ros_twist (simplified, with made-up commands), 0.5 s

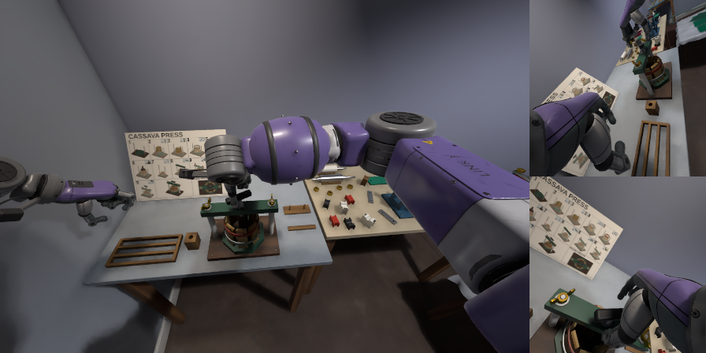R 504 -54 232, 0 0 -100, 94 -33 0, 41, tips 17 8 124, 15 85 125, 6 43 74, -10 40 66. L 551 282 202, 0 0 -100, -50 87 0, 21, tips 17 -22 106, 17 -72 108, 6 -44 74, -10 -40 66. Base. Camera 138 -25 606, 73 -22 -65, -29 -96 0

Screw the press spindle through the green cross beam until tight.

right_twist: {linear: {x: -0.004, y: 0.000, z: 0.025}, angular: {x: 0.00, y: 0.00, z: 1.69}}
right_gripper: {position: 0.040}
right_thumb: {thumb_x: 0.000, thumb_y: 0.000, thumb_z: 0.000}
right_index: {index_x: 0.000, index_y: 0.000, index_z: 0.000}
right_middle: {middle_x: 0.000, middle_y: 0.000, middle_z: 0.000}
right_ring: {ring_x: 0.000, ring_y: 0.000, ring_z: 0.000}
left_twist: {linear: {x: 0.000, y: 0.000, z: 0.000}, angular: {x: 0.00, y: 0.00, z: 0.00}}
left_gripper: {position: 0.021}
left_thumb: {thumb_x: 0.000, thumb_y: 0.000, thumb_z: 0.000}
left_index: {index_x: 0.000, index_y: 0.000, index_z: 0.000}
left_middle: {middle_x: 0.000, middle_y: 0.000, middle_z: 0.000}
left_ring: {ring_x: 0.000, ring_y: 0.000, ring_z: 0.000}
cmd_vel: {linear: {x: 0.000, y: 0.000}, angular: {z: 0.000}}
